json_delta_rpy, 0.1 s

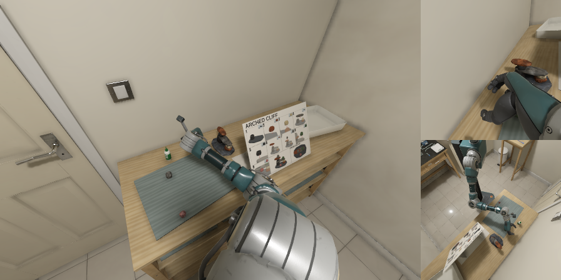R 554 -561 122, 75 -13 -65, -21 -98 -6, 50, tips 15 14 124, 24 79 125, 6 79 125, -10 40 66, -22 39 59. Base. Head -57 41. Camera 98 -76 671, 41 -63 -66, -84 -54 0

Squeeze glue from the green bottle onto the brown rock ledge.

{"arm": {"position": {"x": -2.3, "y": 23.0, "z": -9.5}, "rotation": {"roll": -1.4, "pitch": -4.1, "yaw": 1.1}, "grip": 0.54, "index": {"index_x": -1.0, "index_y": -0.4, "index_z": -0.3}}}
